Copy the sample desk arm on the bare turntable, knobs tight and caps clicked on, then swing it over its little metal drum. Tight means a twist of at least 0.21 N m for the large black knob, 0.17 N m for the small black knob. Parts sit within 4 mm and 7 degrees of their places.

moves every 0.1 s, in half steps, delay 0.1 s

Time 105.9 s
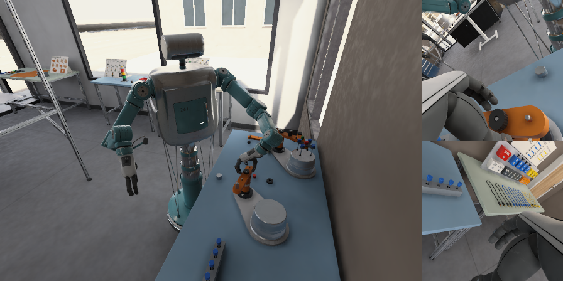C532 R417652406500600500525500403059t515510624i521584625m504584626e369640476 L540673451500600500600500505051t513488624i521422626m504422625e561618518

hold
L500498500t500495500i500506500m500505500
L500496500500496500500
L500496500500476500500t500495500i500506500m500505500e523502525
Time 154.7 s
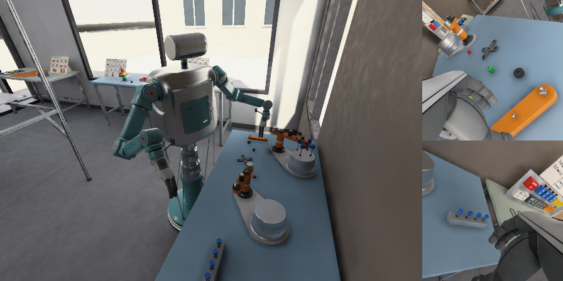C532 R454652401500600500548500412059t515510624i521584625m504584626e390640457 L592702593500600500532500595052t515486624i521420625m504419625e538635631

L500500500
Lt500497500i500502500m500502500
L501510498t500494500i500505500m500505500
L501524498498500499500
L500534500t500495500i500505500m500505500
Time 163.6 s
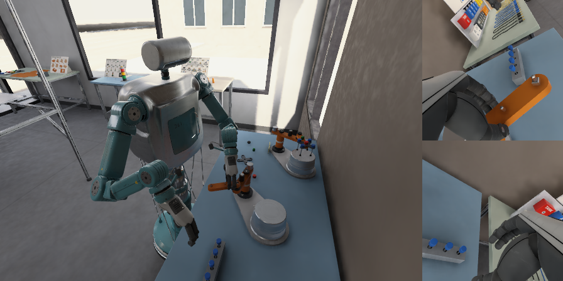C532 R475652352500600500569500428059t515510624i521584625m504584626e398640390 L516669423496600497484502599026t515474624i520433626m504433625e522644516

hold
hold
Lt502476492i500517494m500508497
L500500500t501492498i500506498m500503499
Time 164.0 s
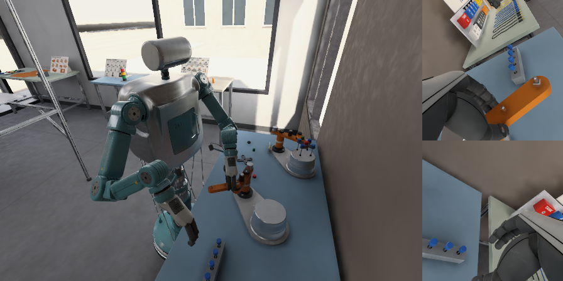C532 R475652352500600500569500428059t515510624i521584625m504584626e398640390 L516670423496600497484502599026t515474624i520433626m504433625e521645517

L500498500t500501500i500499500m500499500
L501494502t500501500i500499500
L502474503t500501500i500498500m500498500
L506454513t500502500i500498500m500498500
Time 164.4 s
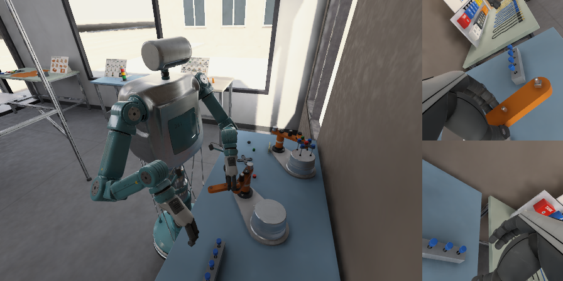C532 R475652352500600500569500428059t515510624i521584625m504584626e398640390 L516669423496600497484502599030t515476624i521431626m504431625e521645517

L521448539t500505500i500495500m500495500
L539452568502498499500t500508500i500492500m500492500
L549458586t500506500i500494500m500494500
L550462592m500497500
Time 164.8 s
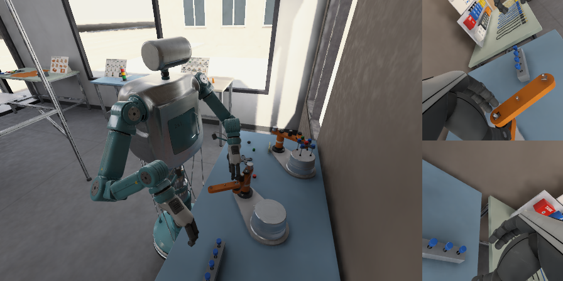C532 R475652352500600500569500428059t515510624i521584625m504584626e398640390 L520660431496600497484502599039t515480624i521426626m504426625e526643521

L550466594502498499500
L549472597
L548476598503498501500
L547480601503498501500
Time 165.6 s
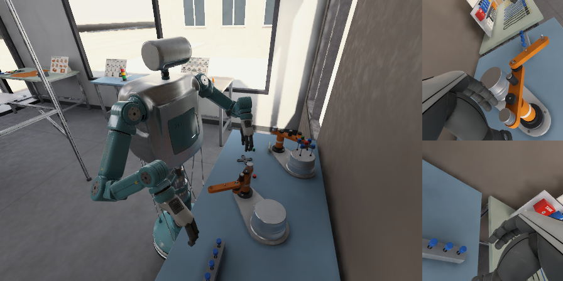C532 R475652352500600500569500428059t515510624i521584625m504584626e398640390 L542650474498600498480502598045t515483624i521423626m504423625e534635560

L538510605502498499500
L538516605502498499500
L535522605503498501500e454436604
L532526604503496501500e446442588
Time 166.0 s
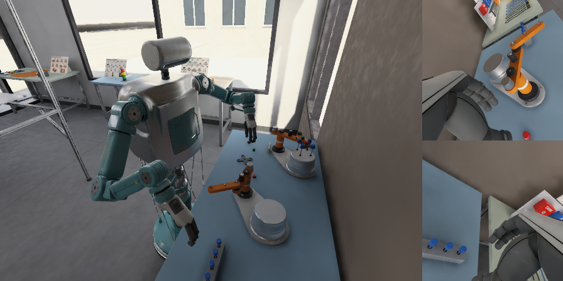C532 R475652352500600500569500428059t515510624i521584625m504584626e398640390 L550652497498600498479502598045t515483624i521423626m504423625e528625585

L531532602e440464568
L528536602502498499500
L525542601502498499500
L525548601
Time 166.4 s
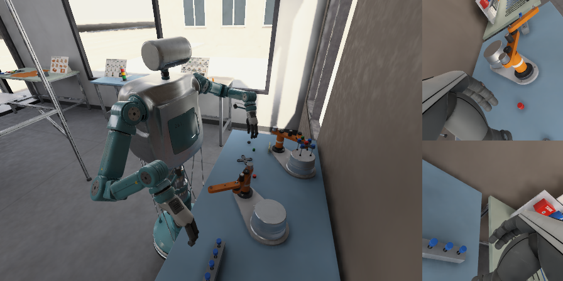C532 R475652352500600500569500428059t515510624i521584625m504584626e398640390 L556658518498600498477502597045t515483624i521423626m504423625e515617600

L523552601502496499500
L519556599
L516560595
L515562594503498501500
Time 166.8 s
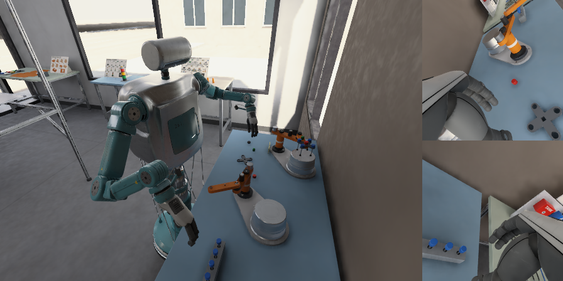C532 R475652352500600500569500428059t515510624i521584625m504584626e398640390 L561669539499600498476502597045t515483624i521423626m504423625e501622604

L515562594
L514564592502498499500
L512566589503498498500
L511570587
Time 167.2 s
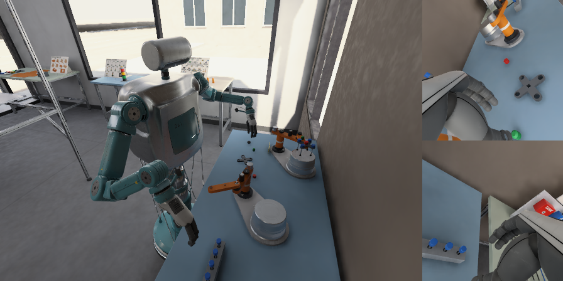C532 R475652352500600500569500428059t515510624i521584625m504584626e398640390 L564683559500600498474502597045t515483624i521423626m504423625e495625604

L510572585502498499500
L509570581
L506562562503498501500
L505550540
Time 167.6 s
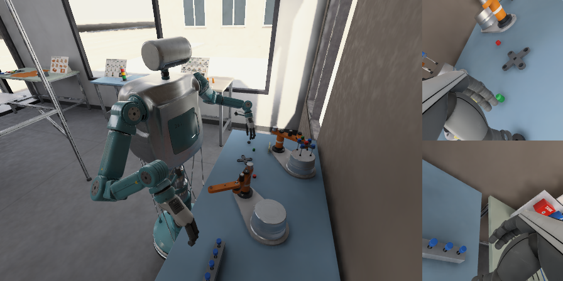C532 R475652352500600500569500428059t515510624i521584625m504584626e398640390 L566696574500600498473502596045t515483624i521423626m504423625e495629601

L504530519
hold
L498502501
hold
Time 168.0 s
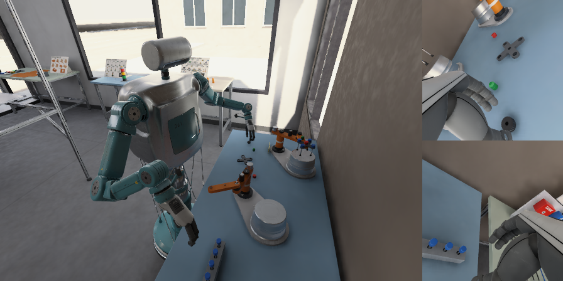C532 R475652352500600500569500428059t515510624i521584625m504584626e398640390 L567703580500600500473500596045t515483624i521423626m504423625e498631599

L500502500t500496500i501504500m500503500
L502512499t500494500i501506500m500505500
L500524500i500506500m500505500
L501530502499498498500t500495500i500506500m500505500
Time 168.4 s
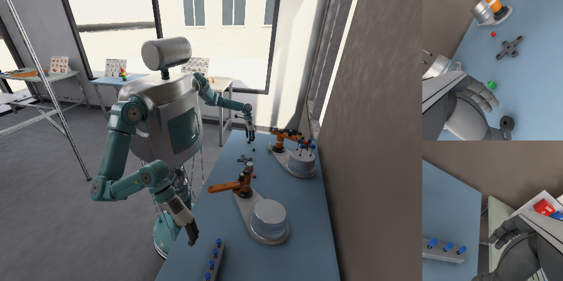C532 R475652352500600500569500428059t515510624i521584625m504584626e398640390 L567705580500600500473500596037t515479624i521427626m504427625e498631598

L501532502t500496500i500506500m500505500
L500528500502500499500t500496500i500506500m500505500
L502520499t500496500i500507500m500505500
L500510500t500496500i500507500m500505500
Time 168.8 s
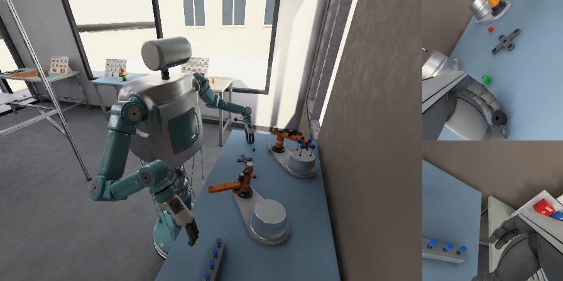C532 R475652352500600500569500428059t515510624i521584625m504584626e398640390 L567710580500600500472501596028t515475624i521434626m504432625e499634596

Lt500496500i500507500m500505500
Lt499500500i500502499m500505500
Lm500505500
Lm500505500
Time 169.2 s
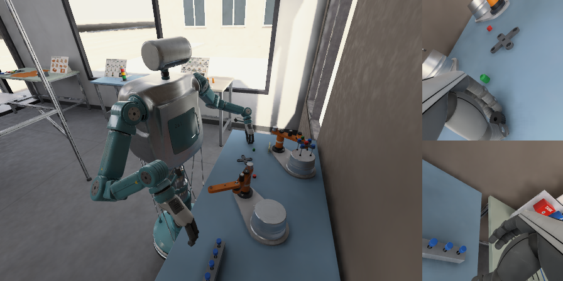C532 R475652352500600500569500428059t515510624i521584625m504584626e398640390 L567711580501600500472500596020t515474625i521439626m504438625e500635595

Lt501493498i500505499m500500499
Lt502484496i499510497m500502498
Lt502483496i499511497
Lm500504498
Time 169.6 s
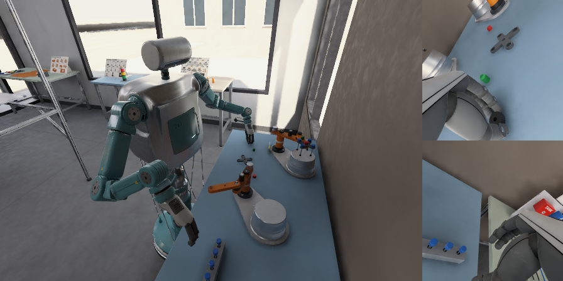C532 R475652352500600500569500428059t515510624i521584625m504584626e398640390 L567711580501600500472500596017t515472624i521441625m504439625e500635595

hold
Lm500505498
L501500502t501487496
hold
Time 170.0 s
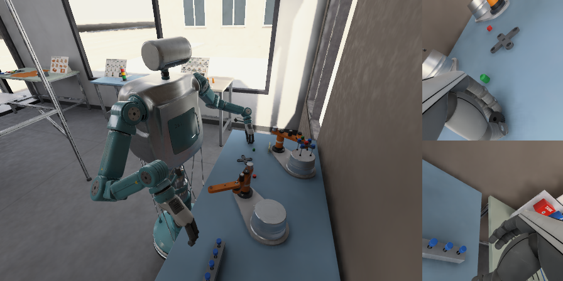C532 R475652352500600500569500428059t515510624i521584625m504584626e398640390 L567711580501600500472500596017t515471624i521441625m504439625e500635595

hold
hold
L500494500
L500488500
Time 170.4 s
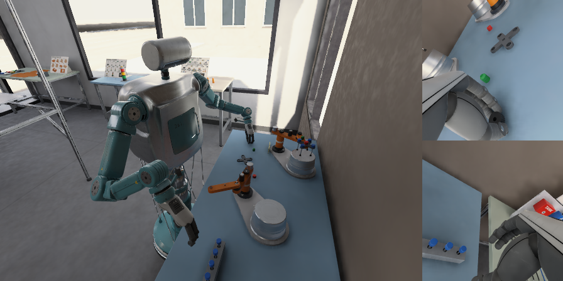C532 R475652352500600500569500428059t515510624i521584625m504584626e398640390 L567711580501600500472500596017t515472624i521441625m504439625e500635595

L500486500
L500488500
L500492500
hold
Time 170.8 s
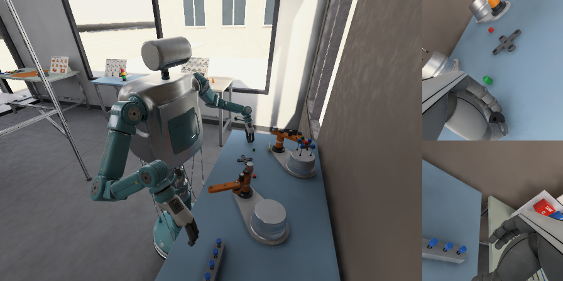C532 R475652352500600500569500428059t515510624i521584625m504584626e398640390 L567709580501600500472500596017t515472624i521441625m504439625e499633596

hold
hold
L499480481500498500500
L498458458
L495444436498496501500e479480522
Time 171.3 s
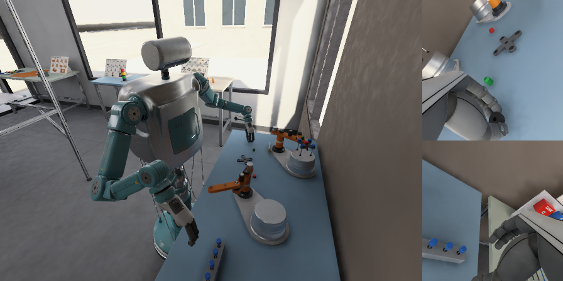C532 R475652352500600500569500428059t515510624i521584625m504584626e398640390 L567707579501600500472500596017t515472624i521441625m504439625e498633597

L494436420498496501500
L494432412498496501500t500486496i499511496
L494432410498494501500t500484495i499512495
L491436409498494501500t500482495i499513495m501506498
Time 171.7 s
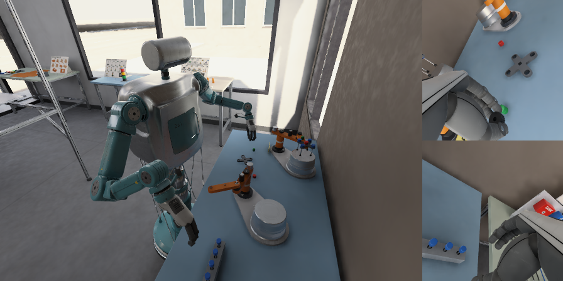C532 R475652352500600500569500428059t515510624i521584625m504584626e398640390 L566694563500600500469500595017t515472624i521441625m504439625e494629601

L490438407498494501500t501481495i499514495
L489440406
L489440406497496499500t503481494
L486444405498494501500
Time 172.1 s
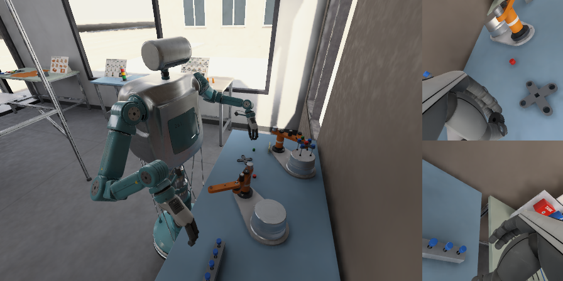C532 R475652352500600500569500428059t515510624i521584625m504584626e398640390 L564680544500600500465500594016t513472624i521442625m504439625e497626602

L485446404498494501500
L481450401498494501500
L480452400497494499500
L480454400497494499500e557514459
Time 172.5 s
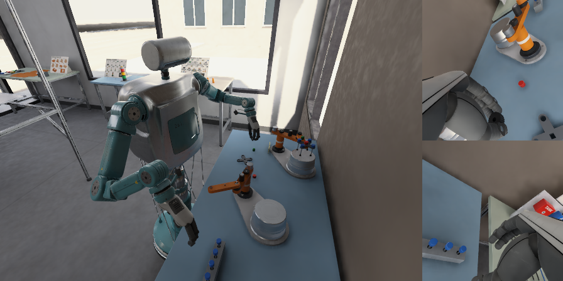C532 R475652352500600500569500428059t515510624i521584625m504584626e398640390 L561669523499600500462500592016t514471624i521442625m504439625e506625599

L477458399498494501500e558526443
L475464399498494501500e556536430
L472466395498494501500e552546416
L471470394497494499500
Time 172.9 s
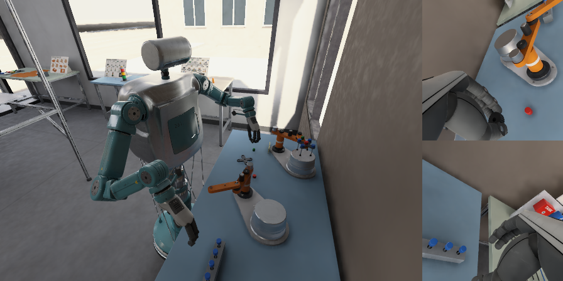C532 R475652352500600500569500428059t515510624i521584625m504584626e398640390 L556660502499600500457500590016t514471624i521442625m504439625e519630588

L470474395497494499500
L465480395498494501500
L464484394498494501500
L462488395498494501500
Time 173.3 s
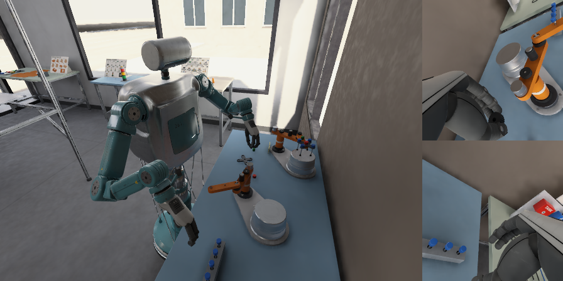C532 R475652352500600500569500428059t515510624i521584625m504584626e398640390 L549655480499600499453501588016t514471624i521442625m504439625e527639566

L461494396498494501500
L459498397497494499500
L456502397497494499500
L455508398498494501500
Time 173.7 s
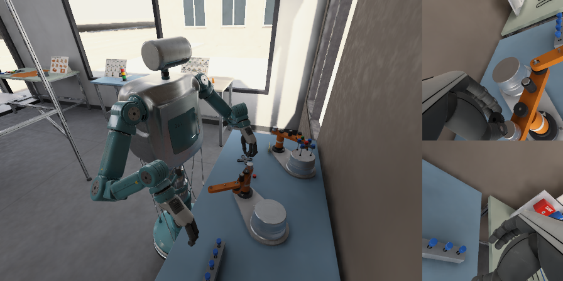C532 R475652352500600500569500428059t515510624i521584625m504584626e398640390 L541654457499600498449501586016t514471624i521442625m504439625e529644541

L453514399500494500500
L451516400499494498500e490486417
L453520406497494499500e506472431
L462526427e501478448
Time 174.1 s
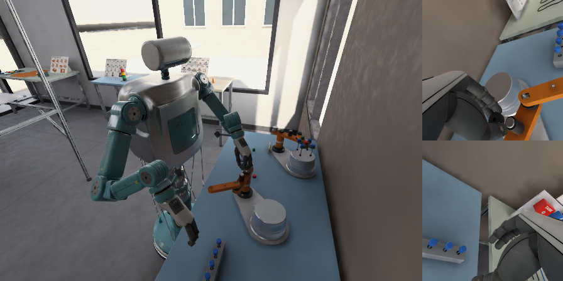C532 R475652352500600500569500428059t515510624i521584625m504584626e398640390 L531656436499600498445501584016t514471624i521442625m504439625e525643521

L474526448498496501500
L486518473
Lt503484496i500512496m500505498
Lt503487497i500510496
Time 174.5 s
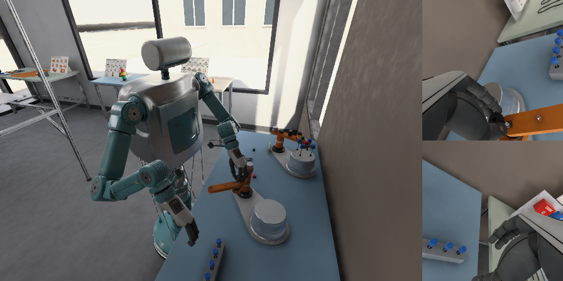C532 R475652352500600500569500428059t515510624i521584625m504584626e398640390 L525660424499600498443501582016t514471624i521442625m504439625e524640512

hold
Lm500504498
L497506499496500498500
L497512499493500497500
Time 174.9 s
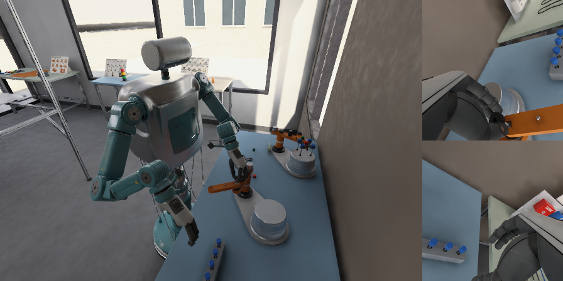C532 R475652352500600500569500428059t515510624i521584625m504584626e398640390 L525661424499600497443502582016t515472625i522442625m504439625e524641512

L498514501
L500514500497500499500
L500514500
L500514500
